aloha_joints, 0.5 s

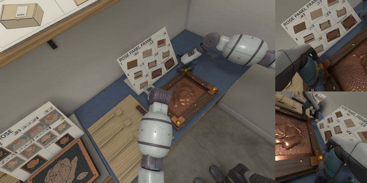R joints 48 32 -37 76 71 -64 -44, 756 -191 847, 1 4 -100, 49 87 4, 10, tips 24 36 133, 27 78 135, 9 54 88. L joints 40 32 -45 99 16 -70 44, 712 138 846, 5 2 -100, -100 4 -4, 10, tips 25 -37 132, 26 -79 134, 9 -55 88. Torso joints 557. Base. Camera 341 328 1607, 52 -16 -84, -52 -84 -16
[0.703, 0.561, -0.790, 1.731, 0.287, -1.216, 0.761, 0.08, 0.025, -0.037, 0.132, 0.026, -0.079, 0.134, 0.009, -0.055, 0.088, 0.831, 0.559, -0.645, 1.322, 1.246, -1.124, -0.770, 0.08, 0.024, 0.036, 0.133, 0.027, 0.078, 0.135, 0.009, 0.054, 0.088, 0.557, 0.000, 0.000, 0.000]

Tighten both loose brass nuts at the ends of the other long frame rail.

[0.863, 0.698, -0.933, 1.586, 1.040, -0.867, -0.158, 0.00, 0.025, -0.043, 0.131, 0.028, -0.072, 0.133, 0.009, -0.055, 0.080, 0.660, 0.526, -0.555, 1.588, 0.541, -1.067, 0.224, 0.00, 0.025, 0.043, 0.131, 0.028, 0.074, 0.133, 0.009, 0.054, 0.080, 0.556, 0.000, 0.000, 0.000]
